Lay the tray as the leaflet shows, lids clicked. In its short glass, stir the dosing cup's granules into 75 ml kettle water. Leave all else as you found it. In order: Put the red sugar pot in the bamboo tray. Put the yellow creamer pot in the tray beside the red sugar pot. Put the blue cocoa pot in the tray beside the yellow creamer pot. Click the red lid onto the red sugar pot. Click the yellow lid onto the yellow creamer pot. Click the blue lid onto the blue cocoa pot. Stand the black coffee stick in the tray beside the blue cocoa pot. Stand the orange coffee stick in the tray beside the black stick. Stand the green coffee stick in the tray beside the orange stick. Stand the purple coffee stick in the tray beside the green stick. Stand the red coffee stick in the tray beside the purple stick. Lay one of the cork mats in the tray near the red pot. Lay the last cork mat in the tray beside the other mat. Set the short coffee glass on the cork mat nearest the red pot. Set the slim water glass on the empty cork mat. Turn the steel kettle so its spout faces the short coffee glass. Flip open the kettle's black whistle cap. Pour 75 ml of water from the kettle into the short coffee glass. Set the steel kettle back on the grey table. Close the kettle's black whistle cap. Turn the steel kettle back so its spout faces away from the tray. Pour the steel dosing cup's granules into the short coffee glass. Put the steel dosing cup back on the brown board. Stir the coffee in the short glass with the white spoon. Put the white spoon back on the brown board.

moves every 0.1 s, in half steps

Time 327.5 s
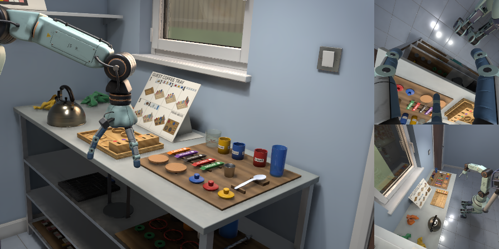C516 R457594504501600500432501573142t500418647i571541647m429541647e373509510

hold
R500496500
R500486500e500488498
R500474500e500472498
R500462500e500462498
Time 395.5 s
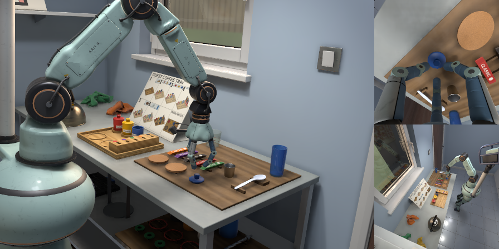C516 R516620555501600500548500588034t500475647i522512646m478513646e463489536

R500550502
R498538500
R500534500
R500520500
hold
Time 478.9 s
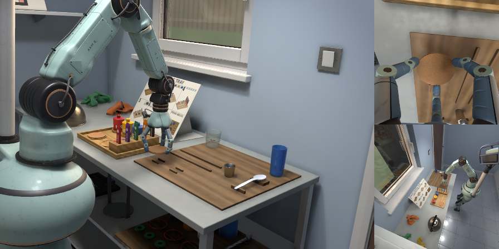C516 R479619597500600500596500530074t500453647i538522646m462522646e446488558

R496390502500488500500
R479384516500482500500
R459396532498480502500
R431434553498480502500
R410474571500482500500
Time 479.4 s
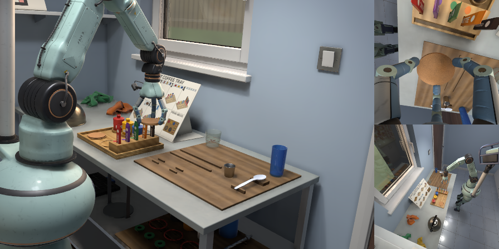C516 R468594606500600500589500545074t500453647i538522646m462522646e433477548

R399494578500484500500
R397500578500486502500
R399502578500484502500
R397502578500484502500
R395504580500484500500
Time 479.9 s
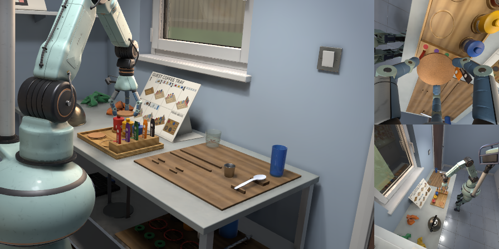C516 R440593627501600499582500558074t500453647i538522646m462522646e423479558

R401512576500484500500
R418544562500482502500
R440580546502480502500
R468610525502482502500
R491614507502484502500
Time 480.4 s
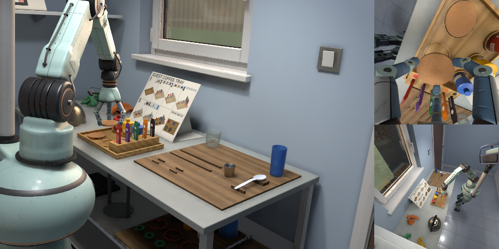C516 R423612640501600499571500571074t500453647i538522646m462522646e417490574

R500576500
R502526500
R502502498
hold
hold
hold
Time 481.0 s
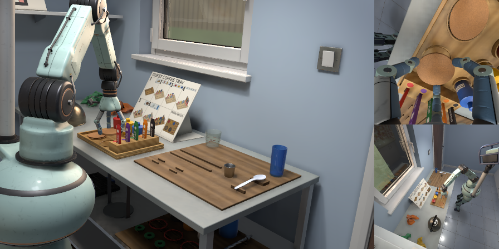C516 R423618640500600500569500572074t500453647i538522646m462522646e417495579

R502520500498500500500
R504540502498500502500
R504546502
R504540502498500502500
R502528500
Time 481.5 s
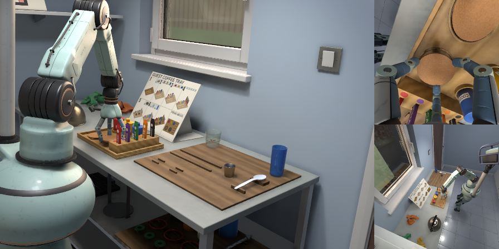C516 R424627640499600498569502572074t500453647i538522646m462522646e419500583

R502520500
R500510500
hold
hold
Rt500507499i492495499m508494499
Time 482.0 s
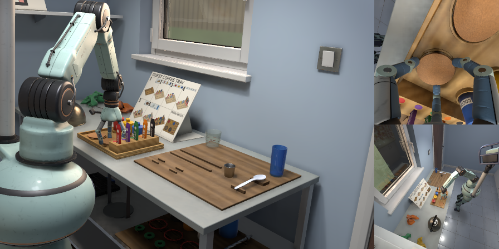C516 R424630640498600499569502572074t500453647i538522646m461522646e419502584

Rt500502500i497498500m503498500
Rt500499500i501501500m499501500
Rt500497500i503502500m498502500
Rt500495500i505503500m496503500
Rt500493500i509505500m493504500
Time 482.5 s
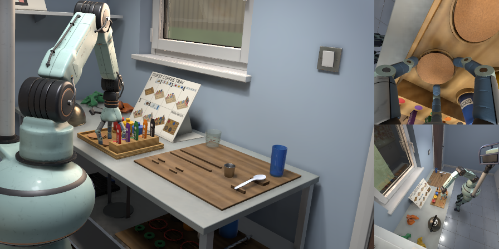C516 R424630640498600498569502572081t500449647i540523646m459524647e419502585

Rt500496500i507504500m494503500
Ri504502500
R500496498m499501500
R500472498t500497500
R500446500
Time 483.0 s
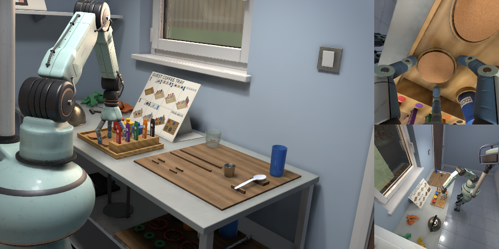C516 R424628640499600498569502572092t500446647i547527646m453527647e419500583

R500430500t500499500
R500422500502504498500t500501500
R500404502504508498500
R504388502504512498500
R526390501506516495500
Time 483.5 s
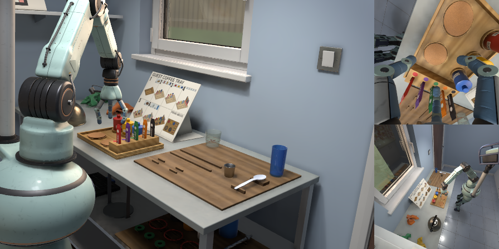C516 R424603640500600501573499568092t500446647i547527646m453527647e417488571

R555404503508520495500
R587438508506518495500
R612472511506516495500
R620494513506516495500
R620500511506516495500
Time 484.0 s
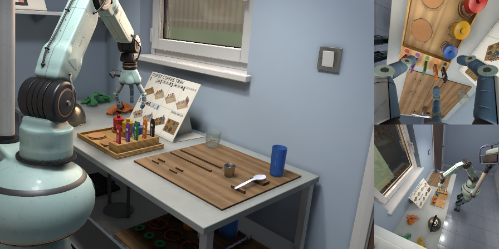C516 R448588642505600507583492555092t500446647i547527646m453527647e425484565

R624502510506514495500
R624502510506514495500
R622502512506516495500
R622504512507516493500
R622510510507514493500
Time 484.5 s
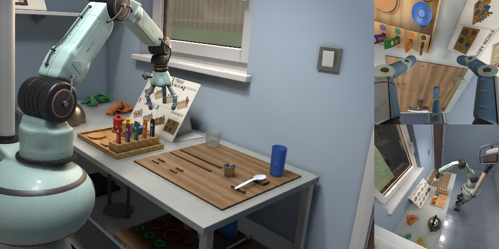C516 R482589645509599511590487542092t500446647i547527646m453527647e439492569

R620514511508514495500
R620522511506516495500
R618530511505516493500
R616538511507514493500
R616544511508514495500
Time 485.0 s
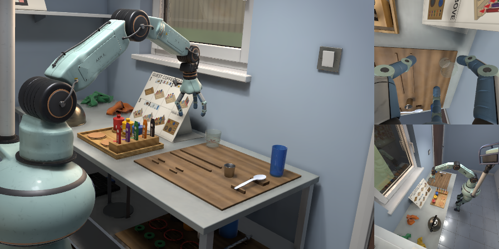C516 R515595648515598515594482528092t500446647i547527646m453527647e455509573

R614548511508516495500
R606546512505514493500
R563528508504508496500
R522512504
hold
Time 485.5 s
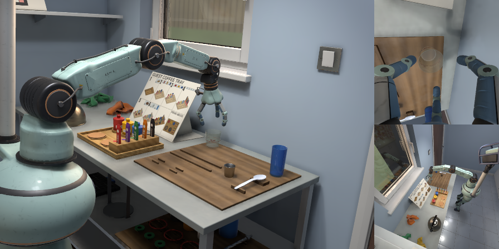C516 R536604650518597517596479518092t500446647i547527646m453527647e466529577

R498500500
R498506500
R498536500
R498562500502500498500
R500562500
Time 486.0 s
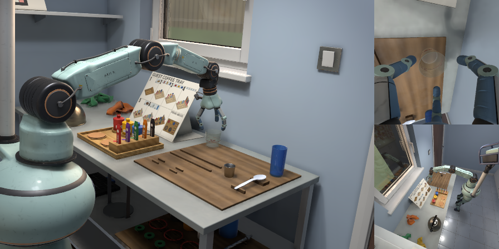C516 R536611650519597517596477518092t500446647i547527646m453527647e466531577

R500544500
R500536498
R500534500
R500520500
hold
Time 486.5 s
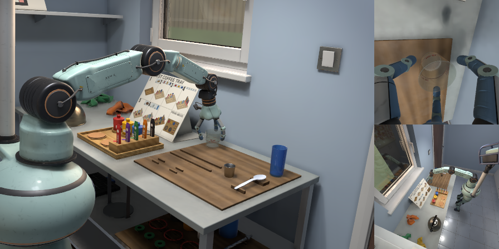C516 R536620650520596518596477518092t500446647i547527646m453527647e467535578

hold
hold
Rt500504500i495497501m504498500
hold
Rt500505500i495498500m504497500
Rt500505500i496498500m504497500
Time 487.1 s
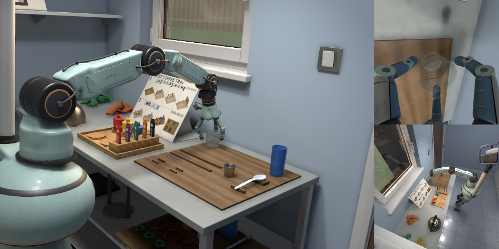C516 R536620650520596518596477518083t500450647i542524647m457525647e467535578

Rt500505500i496498500m504497500
Rt500505500i496497500m504498500
Rt500505500i496497500m504498500
Rt500505500i495497500m505498500
Rt500505500i495498500m505497500
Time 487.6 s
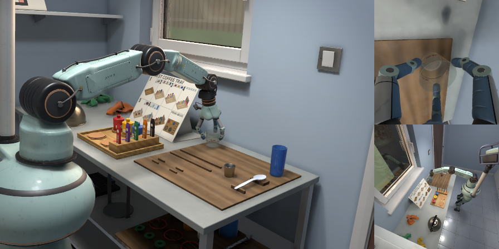C516 R536620650520596518596477518069t500458647i537521647m462522647e467535578

Rt500505500i499500500m505497500
Rt500503499i496498499m503498499
Rt500506499i490494498m509495498
Rt500511497i485491496m514492496
Rt500512497i485491496m515491496
R500498500
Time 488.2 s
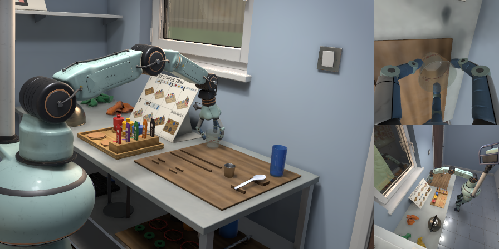C516 R536620650520596518596477518065t500460647i535520647m464521646e467535578

R500482500
R500464500
R498456500
R488454501
R458446504500494500500
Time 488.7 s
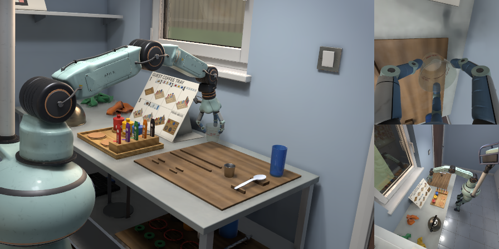C516 R535612650520596518596477518064t500460647i534520647m464521646e465529577

R424434505500486500500
R404430507500482500500
R400432508498482500500
R398434508498482502500
R394436510500480502500
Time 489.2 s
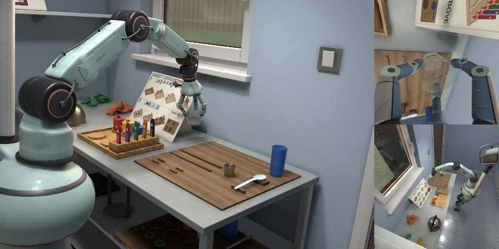C516 R510594652517596520592476533064t500460647i534520647m464521646e451505573

R392444508500480500500
R390452509498482500500
R385464511498480502500
R383476511500480502500
R381486512500480502500
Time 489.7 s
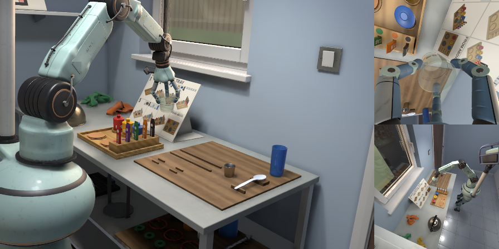C516 R482583655514596523585476548064t500460647i534520647m464521646e435490568

R382496509500482500500
R381506512500482500500
R380514510498482502500
R384524509498480502500
R387534511500480502500
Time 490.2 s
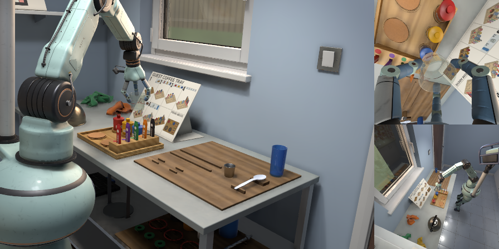C516 R450584657510596525575476562064t500460647i534520647m464521646e423485567

R389544511500480500500
R392552508500482500500
R392558508500482502500
R396558510500482502500
R396562510500480500500
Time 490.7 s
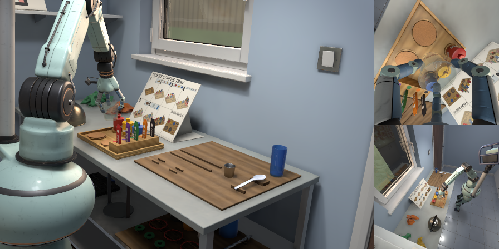C516 R417600660505596526562476575064t500460647i534520647m464521646e412489574

R402556507500482500500
R440532504500490502500
R480510502502496502500
hold
hold
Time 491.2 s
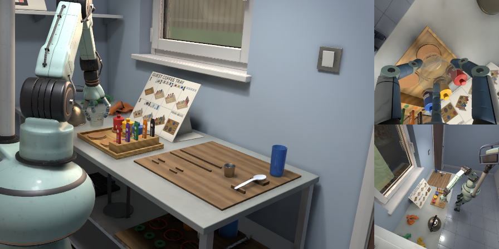C516 R403607662502596527555476580064t500460647i534520647m464521646e406492578

R502498500
hold
hold
R502498500i487490496m514492496
hold
hold
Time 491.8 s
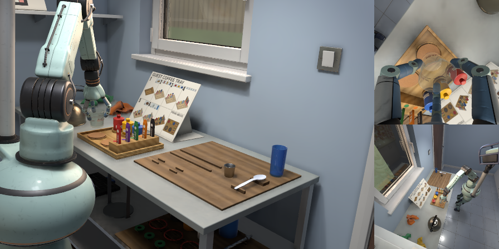C516 R403607662502596527555476580064t500460647i535519646m465521646e407492578

hold
R500522500496500502500
R500544502492500503500
R500544502
R500528500498500500500i486492496m513492497
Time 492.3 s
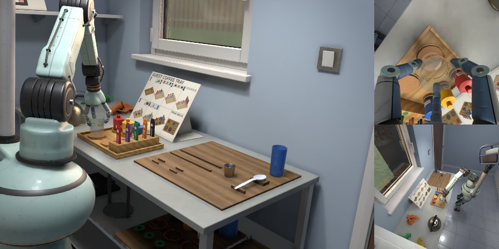C516 R403615662501597524555480581064t500460647i535519646m465521646e407497581

R500520498
R500518500
R500512500
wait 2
Rt500506499i493496499m507496499
Rt500499500i499500500m500499500
Rt500498500i502501500m498501500
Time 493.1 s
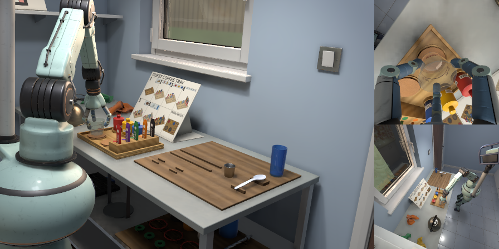C516 R403618662501597524555480581067t500459647i535520646m464521646e407498583

Rt500496500i503502500m497502500
Rt500491500i508504500m492504500
Ri507504500m493504500
Rm496502500
hold
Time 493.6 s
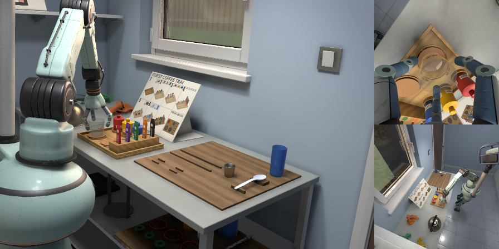C516 R403618662501597523555480581083t500450647i543524646m457525646e407499583

R500486500
R500464500
R500448500
R500444500
R500456502
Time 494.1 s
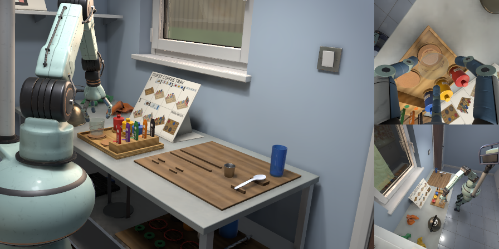C516 R403607662501597524555480581084t500450647i543525646m457525646e407494579

R500478502
R500496500
hold
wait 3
R500502500
hold
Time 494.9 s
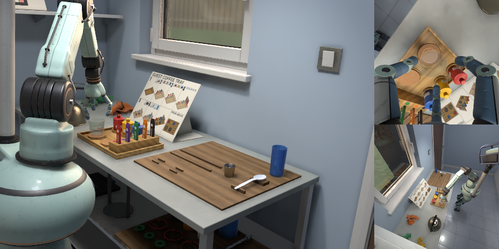C516 R403606662501597524555480581084t500450647i543525646m457525646e407493578

hold
hold
R546486479500510500500t500502500i497499500m502499500
R592470459502520498500t500506500i492496500m507496500
R614462451504522498500t500502500i498499500m502499500
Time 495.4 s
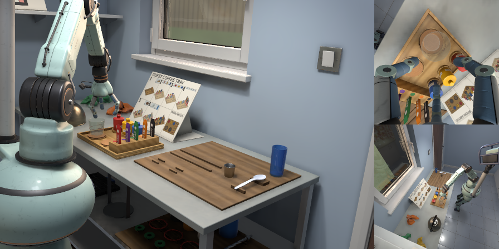C516 R413603658503597524561479577079t500452647i541523646m459524646e411489574

R612464451502522498500t500507499i492496499m508495499
R608466453502524496500t500501500i501501500m499500500
R610466453502524496500m499501500
R612466451502522496500t500498500
R614466451502522496500
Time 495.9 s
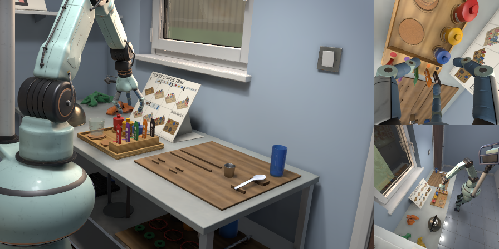C516 R447592643511596525576475560075t500455646i539523646m461523646e421481561

R614470451502524496500t500499500i501500500
R612474451502524496500
R614480451502524496500
R612488451502524498500
R614494451502524498500
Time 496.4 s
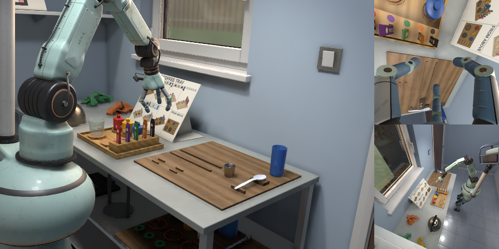C516 R478587629519595524587473541076t500454646i540523646m461523646e430478552

R616496451502524496500
R612498451502522496500
R612500451502522496500
R614502451502522496500
R614502451502524496500
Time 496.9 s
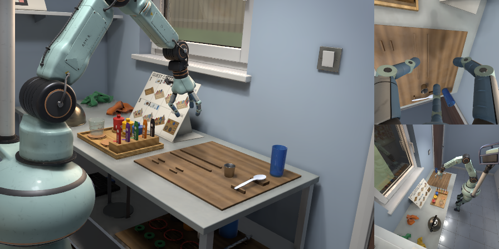C516 R510586615526594521593470521076t500454646i540523646m461523646e441481549

R616502451502524496500
R616504451504524496500
R612506451504522496500
R616508451502522496500
R614512451502522496500
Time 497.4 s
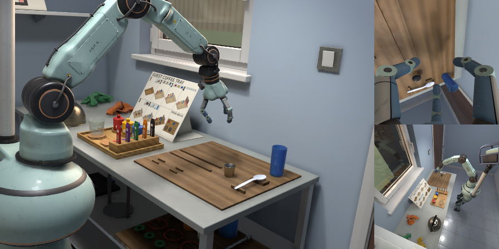C516 R538588603532593518595468502076t500454646i540523646m461523646e456488548

R616514451503524494500
R616514451503524494500
R616514451502524496500
R614514453502522496500
R616516453504522496500
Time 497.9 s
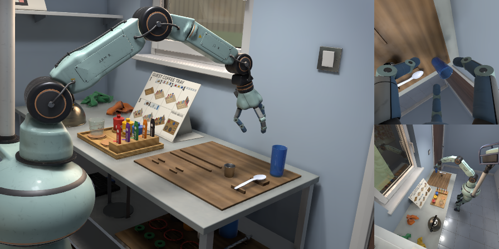C516 R570591589538592512592465481076t500454646i540523646m461523646e473504546

R612514453504524496500
R604512456502522496500
R566510472502514496500
R521504492
hold
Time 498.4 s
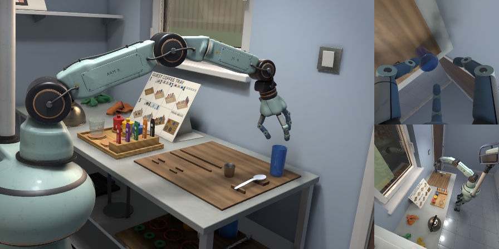C516 R591594580541591508587464466076t500454646i540523646m461523646e485522544

R498498502
hold
R502506500
R502536498
R502566496
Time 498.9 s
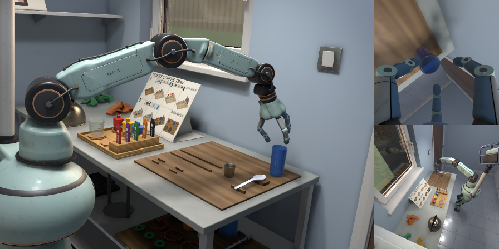C516 R591599580541591508587463466076t500454646i540523646m461523646e486523544

R502564498500498500500
R500550498
R500538500
R500536500
R500520500
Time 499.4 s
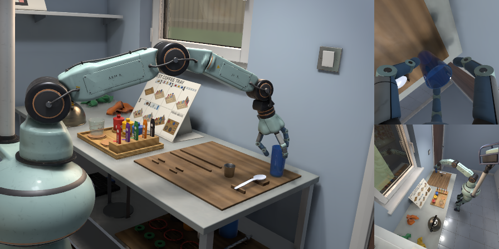C516 R591611579541591508587463467076t500454646i540523646m461523646e488529545

hold
R500500500
hold
Rt500505500i496498500m504497500
hold
Rt500505500i496498500m504497500
